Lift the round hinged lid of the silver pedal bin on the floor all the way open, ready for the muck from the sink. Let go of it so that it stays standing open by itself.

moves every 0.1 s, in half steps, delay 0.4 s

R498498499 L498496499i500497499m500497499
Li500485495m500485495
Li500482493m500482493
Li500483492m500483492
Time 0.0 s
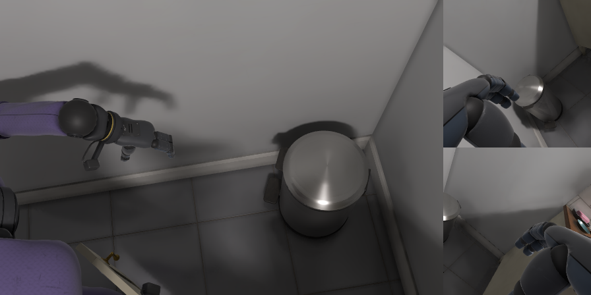C566 R484739268500600501599500515082t517489604i526592607m507592607e483693192 L443759360500600501401500485083t517511604i526408607m507408607e350740367

Li500483490m500483490
Li500486491m500486491
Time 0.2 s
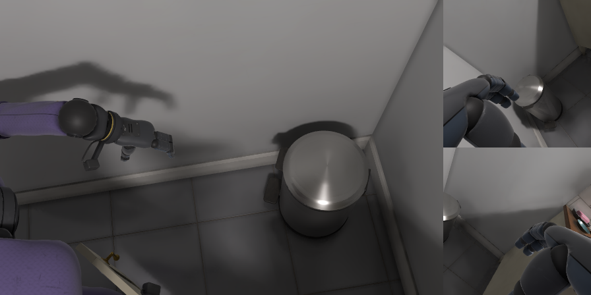C566 R484739268500600500599500514082t517489604i526592607m507592607e483693192 L443759360500600501401500485083t517511604i526407606m507407606e350740367

Li500489492m500489492
Li500492494m500492494
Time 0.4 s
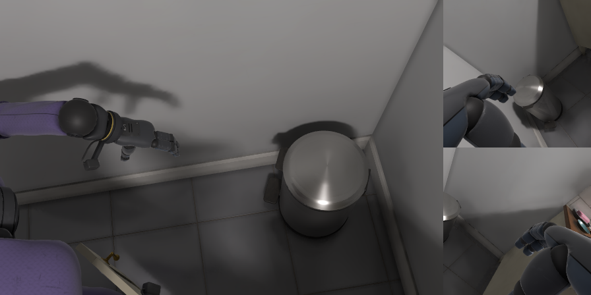C566 R484739268500600500599500515082t517489604i526592607m507592607e483693192 L443759360500600501401500485083t517511604i526394602m507394602e350740367

Li500494495m500494495
Li500495495m500495495
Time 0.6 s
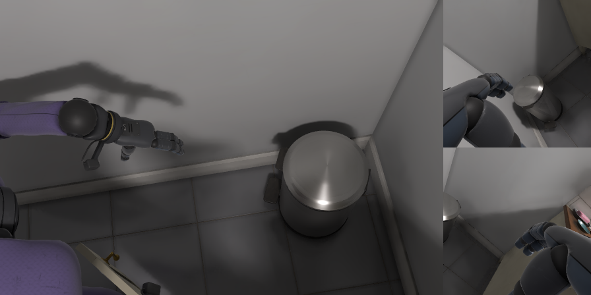C566 R484739268500600500599500515082t517489604i526592607m507592607e483693192 L443759360500600501401500485083t517511604i526384596m507384596e350740367

Li500496495m500496495
Li500497497m500497497
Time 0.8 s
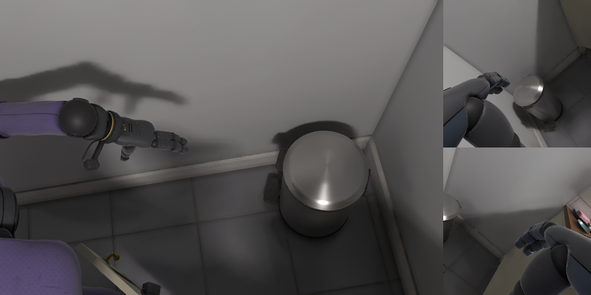C566 R484739268500600500599500515082t517489604i526592607m507592607e483693192 L443759360500600501401500485083t517511604i526379592m507379592e350740367

hold
hold
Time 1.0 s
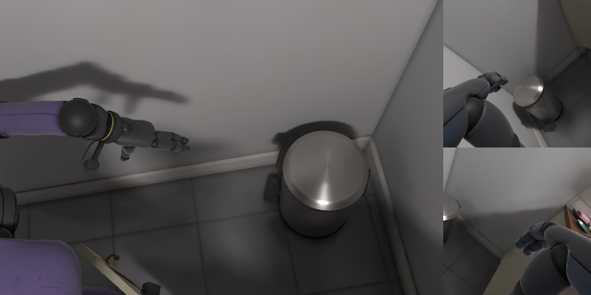C566 R484739268500600500599500515082t517489604i526592607m507592607e483693192 L443759360500600501401500485083t517511604i526374588m507374588e350740367

hold
hold
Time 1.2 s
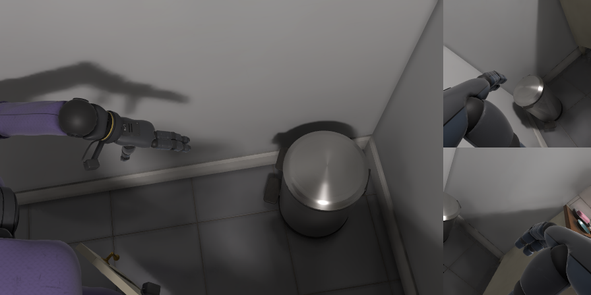C566 R484739268500600500599500515082t517489604i526592607m507592607e483693192 L443759360500600501401500485083t517511604i526372585m507372585e350740367

L498494496
hold
L497496498
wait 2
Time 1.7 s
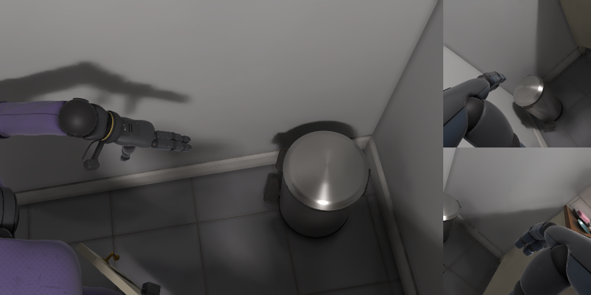C566 R484739268500600500599500515082t517489604i526592607m507592607e483693192 L443759360500600501401500485083t517511604i526370585m507370585e350740367

L509510501501500498500
L521528508501500496500
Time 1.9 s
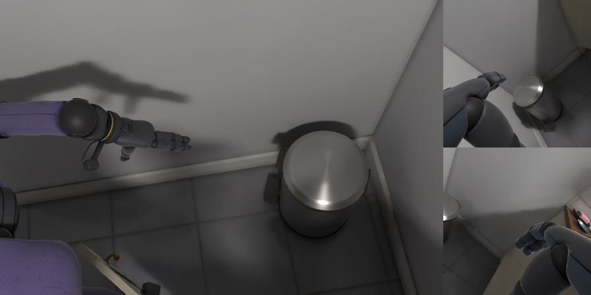C566 R484739268500600500599500515082t517489604i526592607m507592607e483693192 L443759360500600501401500485083t517511604i526370585m507370585e350740367

L537548514501498491500
L547562520503498490500
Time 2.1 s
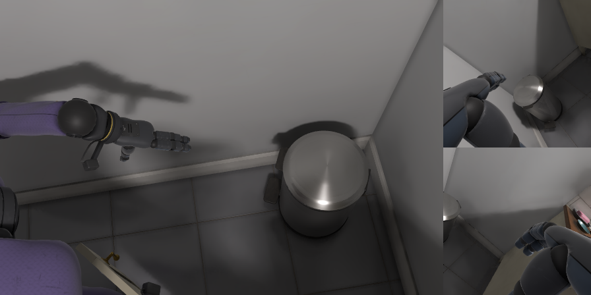C566 R484739268500600500599500515082t517489604i526592607m507592607e483693192 L443759360500600501401500485083t517511604i526370585m507370585e350740367

L555572523503498490500
L558576522501498488500
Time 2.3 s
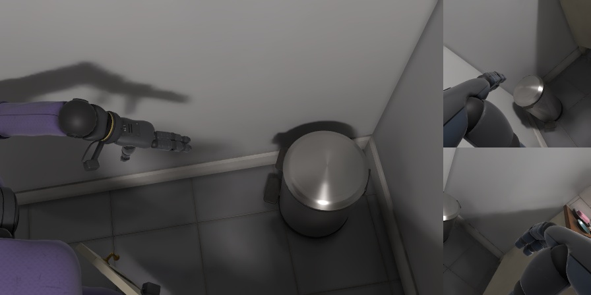C566 R484739268500600500599500515082t517489604i526592607m507592607e483693192 L444760360500600501401501485083t517511604i526370585m507370585e350740367

L559576521501498488500
L558576522502498487500
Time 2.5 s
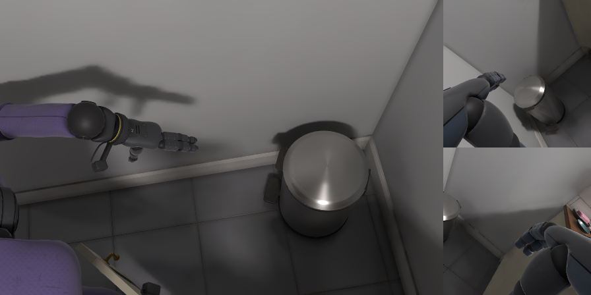C566 R484739268500600500599500515082t517489604i526592607m507592607e483693192 L448766362503600501401503485083t517511604i526370585m507370585e351741367

L558576522502498487500
L559576521501498488500
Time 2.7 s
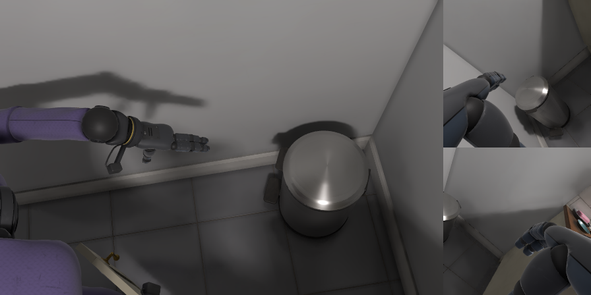C566 R484739268500600500599500515082t517489604i526592607m507592607e483693192 L454774365507600502402507484083t517511604i526370585m507370585e354743367

L556572521503498490500
L550566519503498490500
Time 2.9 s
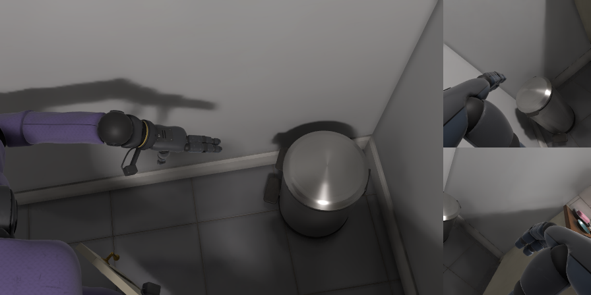C566 R484739268500600500599500515082t517489604i526592607m507592607e483693192 L461782367511599502402511483083t517511604i526370585m507370585e358747367

L539550514501498491500
L526532509502498494500
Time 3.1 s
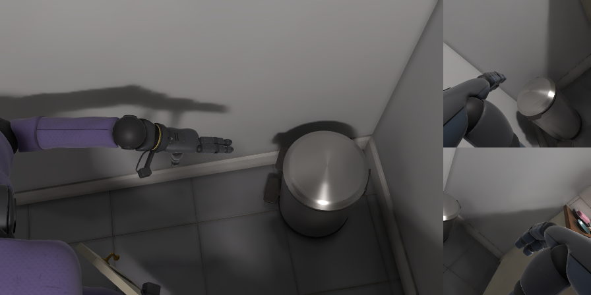C566 R484739268500600500599500515082t517489604i526592607m507592607e483693192 L467791370515599503403516482083t517511604i526370585m507370585e363751365

L512514504
hold
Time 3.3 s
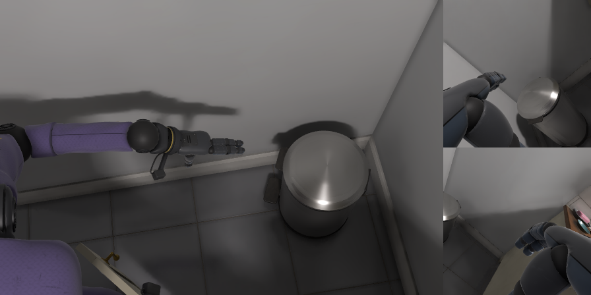C566 R484739268500600500599500515082t517489604i526592607m507592607e483693192 L474799373519598504404519482083t517511604i526370585m507370585e369756363

hold
hold
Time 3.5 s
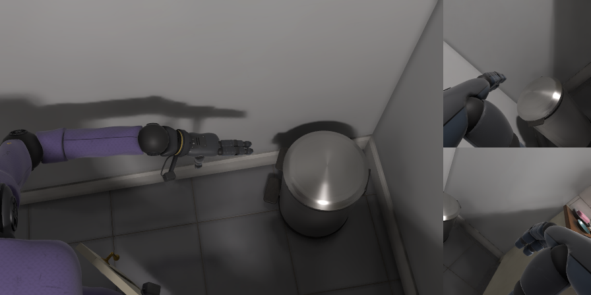C566 R484739268500600500599500515082t517489604i526592607m507592607e483693192 L479806375522597504404522481083t517511604i526370585m507370585e373759361

R498496499 L498496499
hold
